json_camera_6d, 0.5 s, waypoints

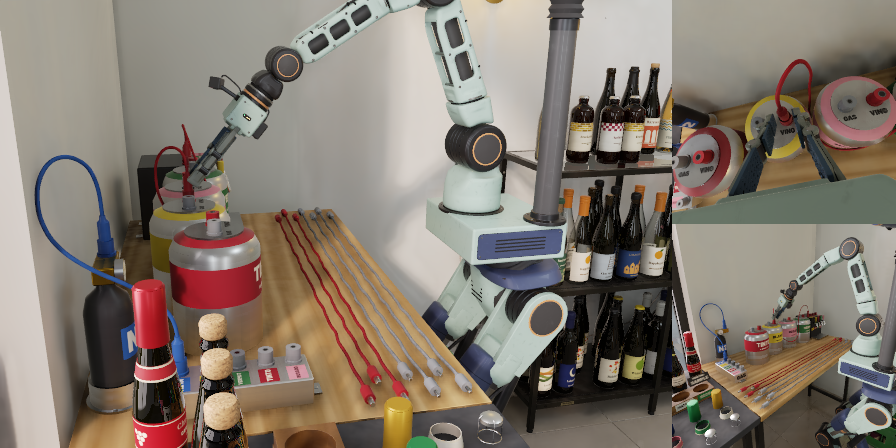R -280 -102 1294, -63 78 7, -25 -28 93, 30. Base. Camera 551, 0 -96 -29
{"arm": {"position": [-0.280, -0.102, 1.294], "rotation": [-0.739, -0.564, -0.369, -0.246, -0.284, 0.927], "gripper": 0.030}, "base": [0.000, 0.000, 0.000]}

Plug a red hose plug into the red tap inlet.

{"arm": {"position": [-0.147, -0.133, 1.358], "rotation": [-0.745, -0.236, -0.624, -0.429, -0.547, 0.719], "gripper": 0.030}, "base": [0.000, 0.000, 0.000]}
